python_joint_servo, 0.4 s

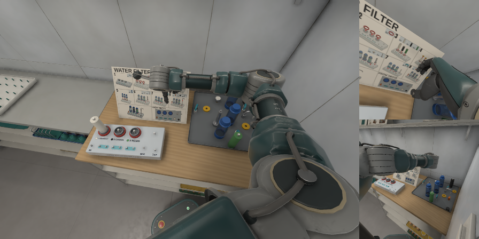R joints 66 47 -77 106 36 -96 101, 569 -210 219, 3 1 -100, 70 -71 1, 54, tips 15 12 124, 24 81 125, 6 81 125, -10 40 66, -22 39 59. Torso joints 815. Base. Head -27 56. Camera 118 -36 725, 50 -25 -83, -45 -89 0
arm.servo_j([1.160, 0.824, -1.349, 1.848, 0.628, -1.680, 1.760])
arm.gripper.move(0.054)
arm.move_thumb(0.015, 0.012, 0.124)
arm.move_index(0.024, 0.081, 0.125)
arm.move_middle(0.006, 0.081, 0.125)
arm.move_ring(-0.010, 0.040, 0.066)
arm.move_little(-0.022, 0.039, 0.059)
torso.move(0.815)
base.move(0.000, 0.000, 0.000)
head.move(-0.469, 0.973)

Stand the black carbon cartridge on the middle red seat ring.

arm.servo_j([1.111, 1.011, -1.306, 1.841, 0.657, -1.652, 1.803])
arm.move_thumb(0.015, 0.013, 0.124)
arm.move_ring(-0.010, 0.040, 0.065)
arm.move_little(-0.021, 0.039, 0.059)
head.move(-0.468, 0.972)
